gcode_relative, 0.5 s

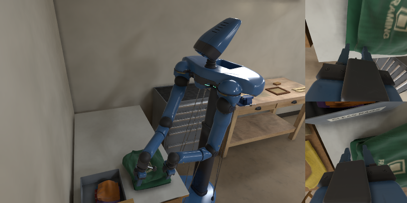R 625 64 88, 18 -11 -98, -23 -97 6, 40. L 418 113 85, -3 -28 -96, -21 -93 28, 40. Base. Camera 1046 877 1206, -47 -74 -48, -85 52 3

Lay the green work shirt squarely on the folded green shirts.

T1 G91 G1 X2.8 Y9.2 Z41.6 A4.5 B-1.0 C0.4 S40.2
T2 G91 G1 X1.9 Y9.4 Z42.5 A5.8 B-4.4 C0.3 S39.5
